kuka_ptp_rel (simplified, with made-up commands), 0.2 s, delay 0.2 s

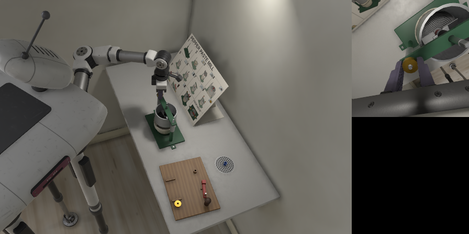R joints -39 96 76 111 79 101 162, 670 -132 182, 0 0 -100, -83 -56 0, 27. Torso joints 586. Camera -199 -634 1304, 56 26 -79, 52 -85 9

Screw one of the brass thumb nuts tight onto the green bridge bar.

GRIP(41.9)
